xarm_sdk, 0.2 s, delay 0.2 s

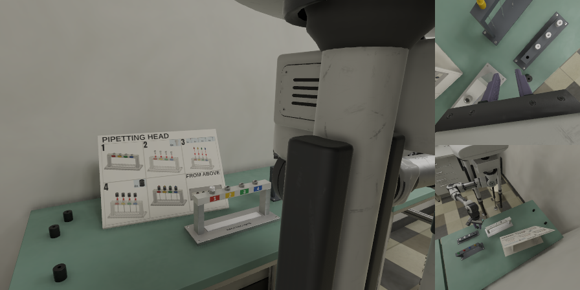R 576 -317 151, 24 -20 -95, -64 -77 0, 33. Base. Camera 11 322 449, 82 -52 -24, -54 -84 1
arm.set_servo_cartesian([576.3, -316.9, 150.9, 179.9, -18.1, -39.8])
arm.set_gripper_position(254)
base.move(0.0, 0.0, 0.0)

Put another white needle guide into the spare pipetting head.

arm.set_servo_cartesian([558.7, -406.7, 101.1, 180.2, -18.3, -51.1])
